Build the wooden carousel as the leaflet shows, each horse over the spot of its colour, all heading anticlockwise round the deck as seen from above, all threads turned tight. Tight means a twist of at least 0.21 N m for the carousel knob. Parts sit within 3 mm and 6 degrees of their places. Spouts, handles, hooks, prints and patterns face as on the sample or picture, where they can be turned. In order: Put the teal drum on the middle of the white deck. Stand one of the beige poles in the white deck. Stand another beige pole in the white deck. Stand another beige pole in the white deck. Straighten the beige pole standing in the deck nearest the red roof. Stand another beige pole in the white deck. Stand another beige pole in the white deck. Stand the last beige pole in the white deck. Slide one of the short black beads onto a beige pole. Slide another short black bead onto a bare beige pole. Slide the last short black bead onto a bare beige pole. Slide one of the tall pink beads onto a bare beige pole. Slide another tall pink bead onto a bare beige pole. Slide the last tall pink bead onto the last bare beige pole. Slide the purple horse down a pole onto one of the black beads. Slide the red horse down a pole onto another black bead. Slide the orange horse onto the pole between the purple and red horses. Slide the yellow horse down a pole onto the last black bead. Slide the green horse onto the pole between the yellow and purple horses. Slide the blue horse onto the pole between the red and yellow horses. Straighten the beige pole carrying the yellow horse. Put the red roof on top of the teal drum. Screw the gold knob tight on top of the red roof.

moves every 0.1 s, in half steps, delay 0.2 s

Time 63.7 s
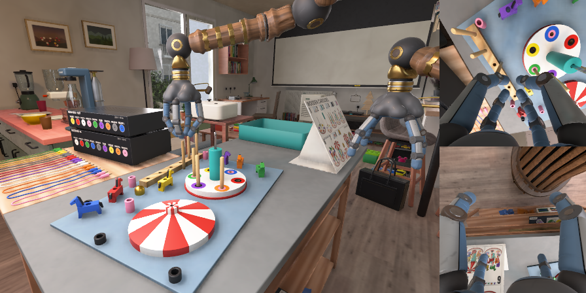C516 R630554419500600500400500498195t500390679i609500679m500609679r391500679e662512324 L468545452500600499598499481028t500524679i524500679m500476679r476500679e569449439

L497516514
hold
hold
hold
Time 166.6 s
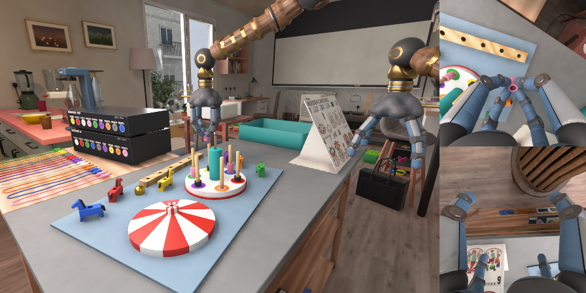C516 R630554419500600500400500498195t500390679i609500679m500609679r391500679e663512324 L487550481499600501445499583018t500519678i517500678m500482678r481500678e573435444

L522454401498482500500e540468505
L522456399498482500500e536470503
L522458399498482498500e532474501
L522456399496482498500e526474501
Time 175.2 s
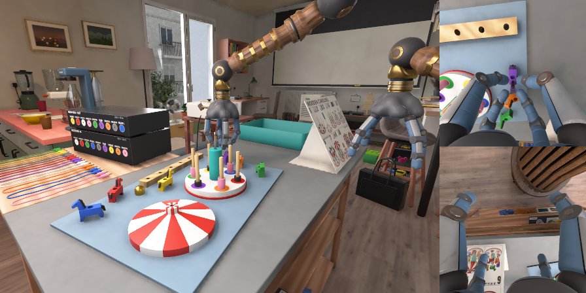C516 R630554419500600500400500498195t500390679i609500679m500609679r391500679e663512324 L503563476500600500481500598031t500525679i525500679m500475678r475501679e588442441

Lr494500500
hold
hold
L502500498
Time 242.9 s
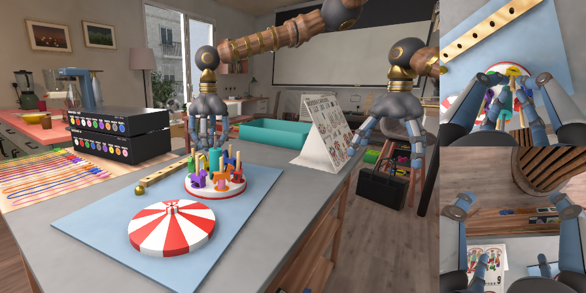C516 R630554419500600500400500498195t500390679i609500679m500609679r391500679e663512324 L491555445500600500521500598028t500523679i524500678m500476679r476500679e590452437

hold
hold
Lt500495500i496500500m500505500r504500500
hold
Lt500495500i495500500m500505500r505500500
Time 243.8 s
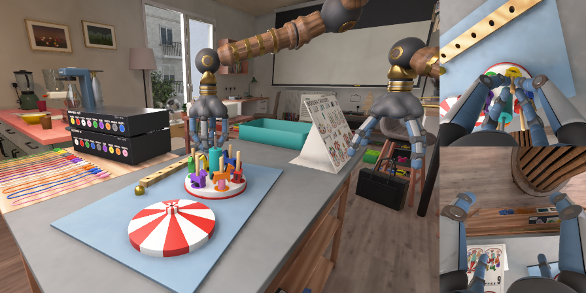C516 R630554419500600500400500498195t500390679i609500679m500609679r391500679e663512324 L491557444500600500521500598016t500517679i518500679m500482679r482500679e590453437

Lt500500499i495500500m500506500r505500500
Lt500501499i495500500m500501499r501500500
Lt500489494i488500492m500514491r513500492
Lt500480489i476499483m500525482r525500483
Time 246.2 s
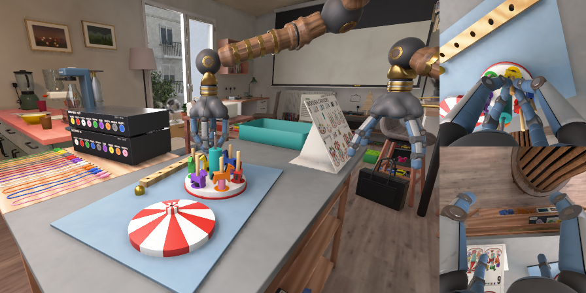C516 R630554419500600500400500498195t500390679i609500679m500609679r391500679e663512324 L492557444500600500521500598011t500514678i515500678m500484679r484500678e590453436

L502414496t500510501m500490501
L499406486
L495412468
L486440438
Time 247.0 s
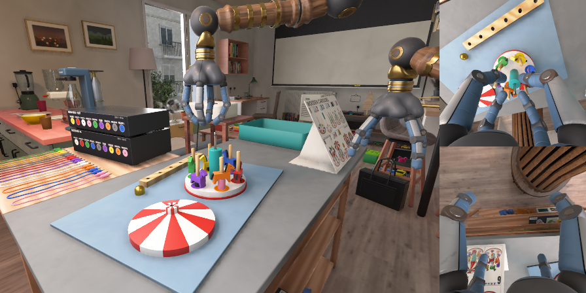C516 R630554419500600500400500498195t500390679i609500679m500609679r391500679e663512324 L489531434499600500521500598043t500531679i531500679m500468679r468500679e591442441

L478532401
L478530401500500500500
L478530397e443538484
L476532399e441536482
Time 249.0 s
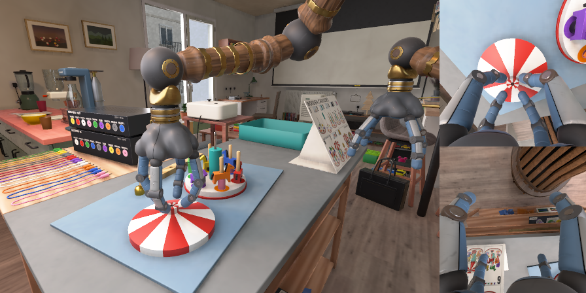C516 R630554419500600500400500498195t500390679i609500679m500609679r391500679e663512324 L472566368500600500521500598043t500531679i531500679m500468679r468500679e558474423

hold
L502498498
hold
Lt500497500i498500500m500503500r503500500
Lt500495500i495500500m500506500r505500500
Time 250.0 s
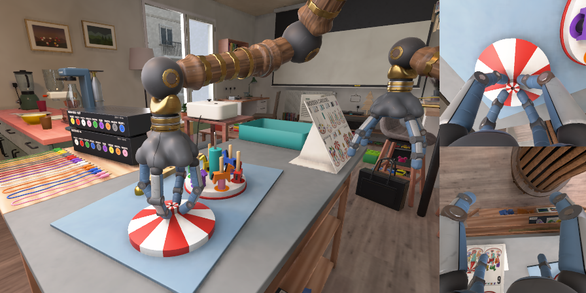C516 R630554419500600500400500498195t500390679i609500679m500609679r391500679e663512324 L472570368500600500521500598033t500526679i527500679m500474679r473500679e558475422

Lt500500499i495500500m500501499r505500500
Lt500497499i498500499m500504498r502500499
Lt500490494i488500493m500515492r512500493
Lt500482491i478500487m500525486r522500487
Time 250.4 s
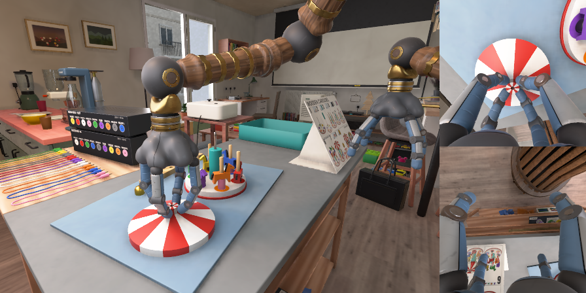C516 R630554419500600500400500498195t500390679i609500679m500609679r391500679e663512324 L472570368500600500521500598027t500523680i523500680m500477680r477500680e558475422

Lt500478488i471500482m500532481r529500482
L502494498t500479488r528500483
L502478498m499530482r527500483
L502458498
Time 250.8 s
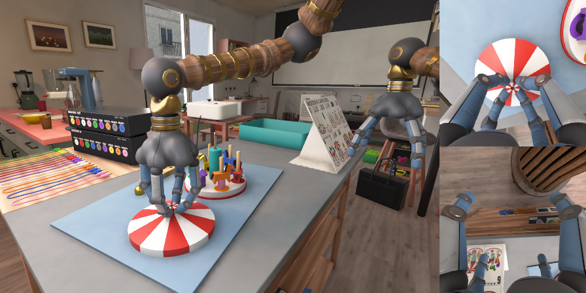C516 R630554419500600500400500498195t500390679i609500679m500609679r391500679e663512324 L472570368500600500521500598023t500521679i521500678m501479679r479500678e558475422

L502430498e493472520
L502408500
L502400502
L506400508
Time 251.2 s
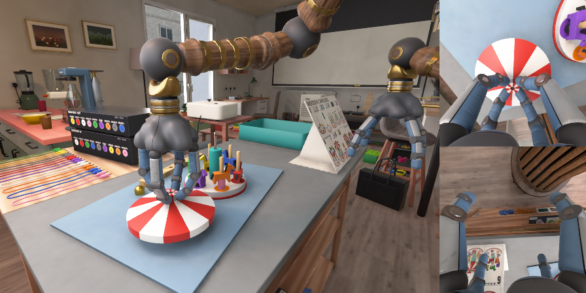C516 R630554419500600500400500498195t500390679i609500679m500609679r391500679e663512324 L472561368500600500521500598023t500521679i521499678m500479679r479500678e558472425

L513404524500504498500i473502482r527499483
L520412541500506498500
L528426563500508500500
L537442579500508500500e565456530
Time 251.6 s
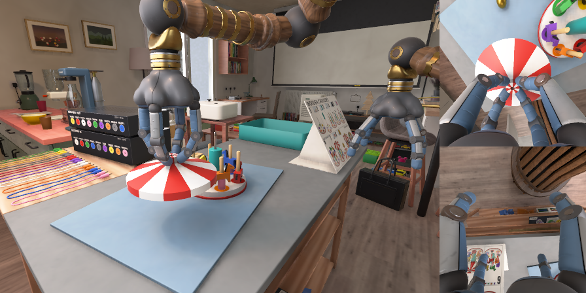C516 R630554419500600500400500498195t500390679i609500679m500609679r391500679e663512324 L473540371500600500522500598023t500521679i521499678m500479679r479500678e559464430

L541454589500510500500e571456525
L541460591500512498500e575460521
L541464593500512498500e573464515
L541464593500512500500e572464511
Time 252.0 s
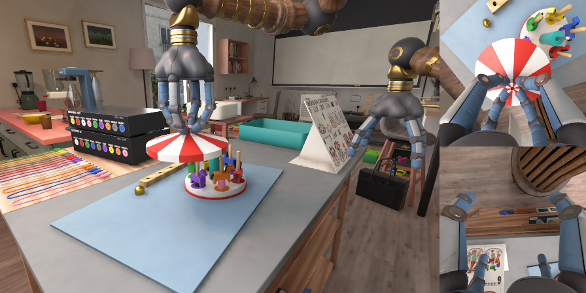C516 R630554419500600500400500498195t500390679i609500679m500609679r391500679e663512324 L482526390499600500529500596023t500521679i521499678m500479679r479500678e573455437

L541466593500512500500
L543470592502510500500
L541494587502510500500
L537518579502510500500i473503483r527498483
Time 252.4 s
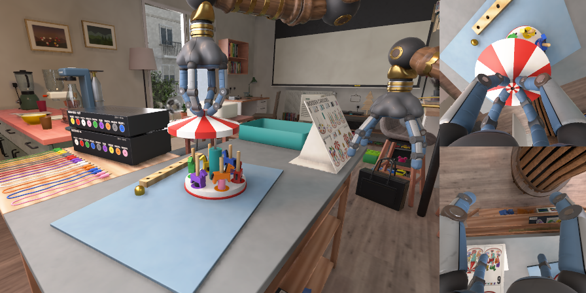C516 R630554419500600500400500498195t500390679i609500679m500609679r391500679e663512324 L490519411500600499538501593023t500521679i521499678m500479679r479500678e589447439

L524534549500506498500
L511536518
L502522502502502500500
L502506498
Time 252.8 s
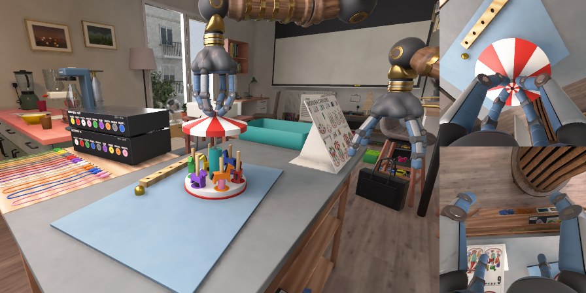C516 R630554419500600500400500498195t500390679i609500679m500609679r391500679e663512324 L497522425500600499543501590023t500521679i521500678m501479679r479500678e600446437

hold
hold
L502500498500498500500
L502506498500496500500
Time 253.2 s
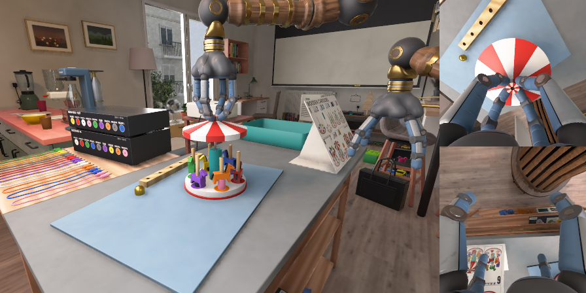C516 R630554419500600500400500498195t500390679i609500679m500609679r391500679e663512324 L497526426500600500543500590023t500521679i521500678m501479679r479500678e600448437

L502508496500496500500
L502508496
L502508496
L502508498
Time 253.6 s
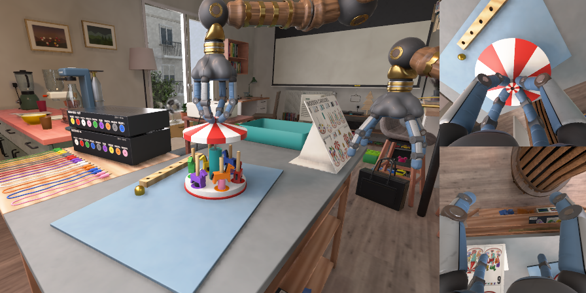C516 R630554419500600500400500498195t500390679i609500679m500609679r391500679e663512324 L497527426500600500542500591023t500521679i521500678m501479679r479500678e600448437

hold
hold
hold
L504510498502498500500
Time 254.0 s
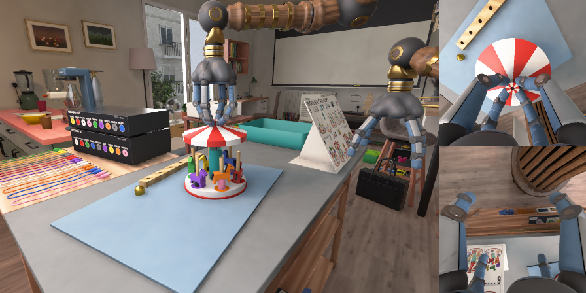C516 R630554419500600500400500498195t500390679i609500679m500609679r391500679e663512324 L497530426500600500541500591023t500521679i521500678m501479679r479500678e600449436

L502524498e498506498
L502538498e498514494
L502560498i473500483m499530481r527500483e498524490
L500546500
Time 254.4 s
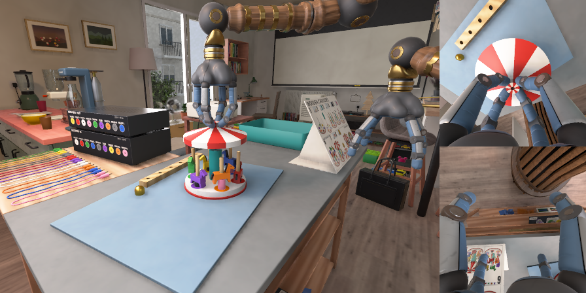C516 R630554419500600500400500498195t500390679i609500679m500609679r391500679e663512324 L497532426500600501540499591023t500521679i521500678m501479679r479500678e599449436

L502522498500500502500
L504506498
L504498498
hold
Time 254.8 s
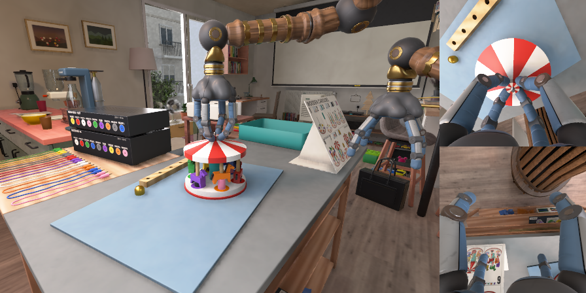C516 R630554420500600500400500498195t500390679i609500679m500609679r391500679e663512324 L497542426500600500540500591023t500521679i521499678m500479679r479501678e599453434

hold
L500498498t500484492i479501488m500523487r521499488
Lt500495497i493501496m500508496r508500496
Lt500501500i501500500m500499500r499500500
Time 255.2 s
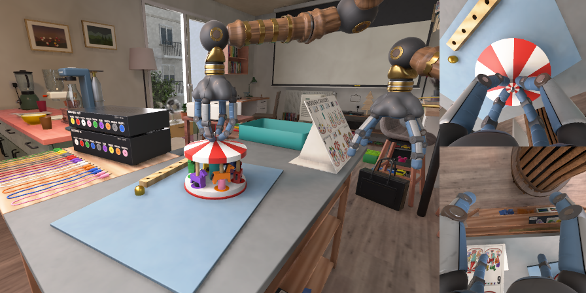C516 R630554419500600500400500498195t500390679i609500679m500609679r391500679e663512324 L497542426500600500540500591023t500521679i521499678m500479679r479501678e599454434

Lt500501500i501500500r499500500
Lt500501500i501500500m500498500r498500500
Lt500502499i502500499m500498499r498500499
Lt500505499i505500499m500494499r495500499
Lt500508500i508500500m500492500r493500500
Lt500506500i506501501m500494500
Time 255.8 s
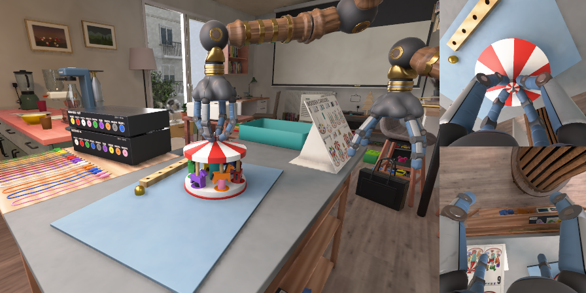C516 R630554419500600500400500498195t500390679i609500679m500609679r391500679e663512324 L497542426500600500541500591028t500524680i524499679m500476680r477501679e599454434

Lt500503500r496499501
L502494498
L502478498
L496458496500496500500
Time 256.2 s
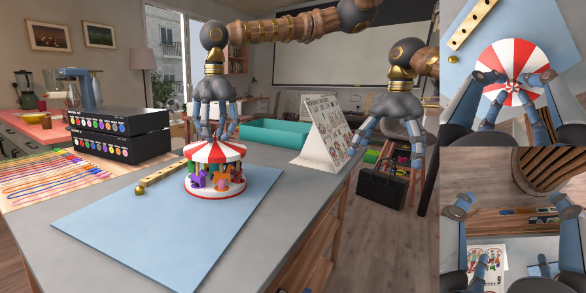C516 R630554419500600500400500498195t500390679i609500679m500609679r391500679e663512324 L497542426500600500540500591042t500531679i530500679m500470679r470501679e599454434

L478444491500488500500
L453446486500478500500
L433476480500470498500
L423514477500464500500
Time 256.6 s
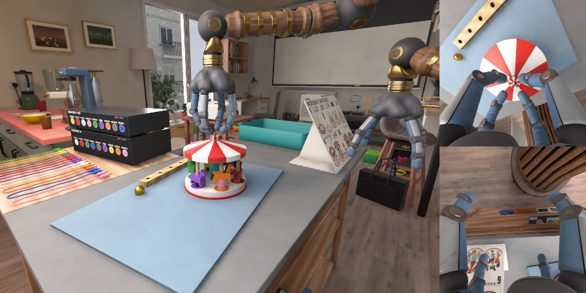C516 R630554419500600500400500498195t500390679i609500679m500609679r391500679e663512324 L496536425500600500538500592042t500531679i531500679m500469679r470500679e597450436

L419536475500462500500e410502507
L421544475500462500500
L421546475500462502500
L423546475500462504500
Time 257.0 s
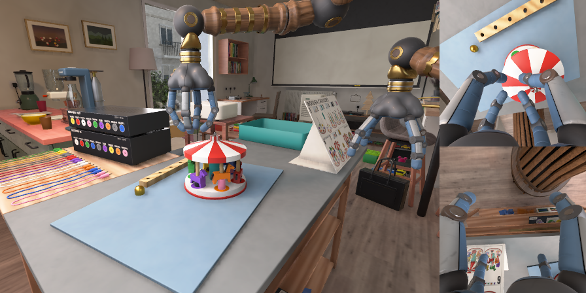C516 R630554419500600500400500498195t500390679i609500679m500609679r391500679e663512324 L478535421501600500512500599042t500531679i531500679m500469679r470500679e579448439

L421546477502462504500
L421546477502462502500
L421552477500462502500e409510475
L423558477500464502500e413510471
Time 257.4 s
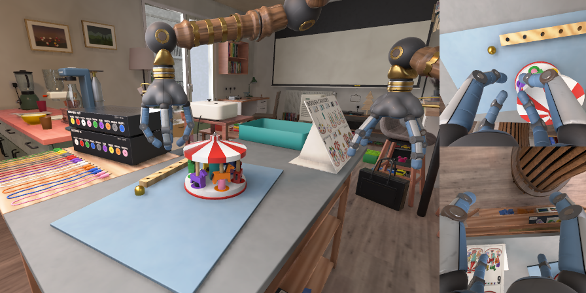C516 R630554419500600500400500498195t500390679i609500679m500609679r391500679e663512324 L460546416501600500482500598042t500531679i531500679m500469679r470500679e559451437

L433570480500468502500
L447578484502474504500
L470568491502484504500
L490550496
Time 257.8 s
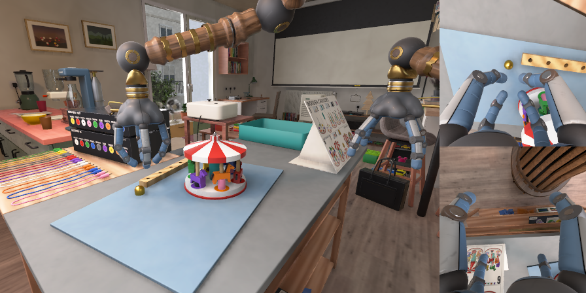C516 R630554419500600500400500498195t500390679i609500679m500609679r391500679e663512324 L443559411502600499456501590042t500531679i531500679m500469679r470500679e539454430

L502524500
L504506498
hold
hold
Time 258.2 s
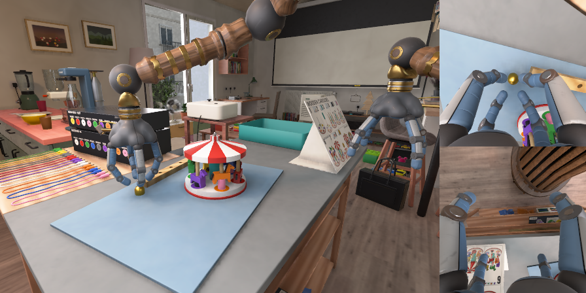C516 R630554419500600500400500498195t500390679i609500679m500609679r391500679e663512324 L439571410501600500450501587042t500531679i531500679m500469679r470500679e533460425

L502508498
L504520500
L504528500
L504532498e490512488
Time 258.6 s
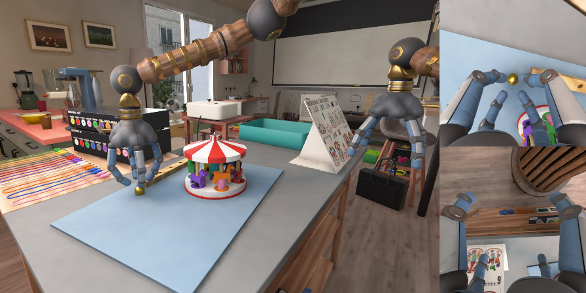C516 R630554419500600500400500498195t500390679i609500679m500609679r391500679e663512324 L439572410500600500450500587042t500531679i531500679m500469679r470500679e534460425

L504526496
L502516500
L502508500
hold
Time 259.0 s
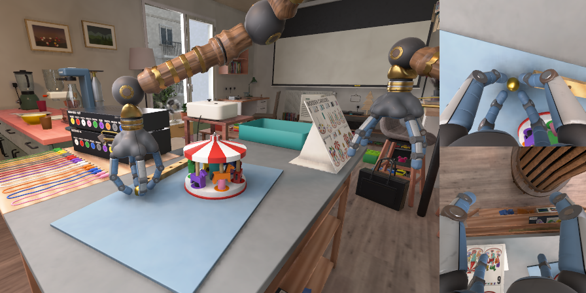C516 R630554419500600500400500498195t500390679i609500679m500609679r391500679e663512324 L439578410500600500450500587042t500531679i531500679m500469679r470500679e532463423

hold
L502498498t500498500i497500500m500503500r503500500
L502496498t500495500i495500500m500505500r505500500
hold
Lt500495500i495500500m500505500r505500500
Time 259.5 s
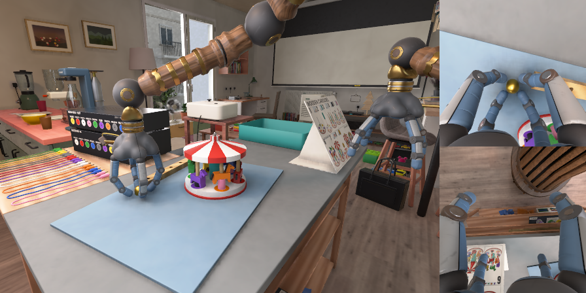C516 R630554419500600500400500498195t500390679i609500679m500609679r391500679e663512324 L439580410500600500450500587042t500531679i531500679m500470679r470500679e532464422

Lt500495500i495500500m500505500r505500500
Li495500500m500505500r505500500
Lt500498500i494500500m500505500r505500500
Lt500501500i499500500m500501500r506500500
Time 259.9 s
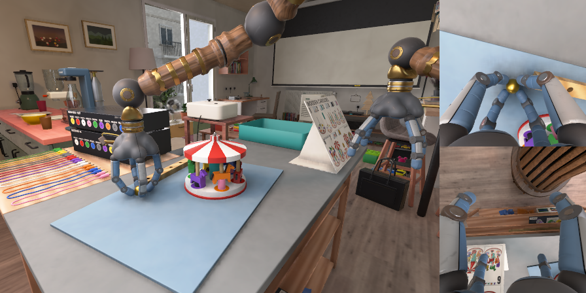C516 R630554419500600500400500498195t500390679i609500679m500609679r391500679e663512324 L439580410500600500450500587030t500525679i525500679m500475679r476500679e532464422

Lt500496498i495500497m500505497r505500497
Lt500491496i488500494m500511494r511500494
Lt500487493i481500489m500518490r516500490
Li480500489m500518490r517500490
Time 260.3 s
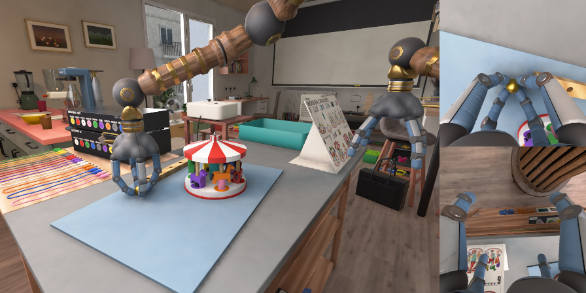C516 R630554419500600500400500498195t500390679i609500679m500609679r391500679e663512324 L439579410500600500450500587028t500524679i524500680m500477680r479500680e532464422

Lt500488494
hold
hold
L502478498m500517491
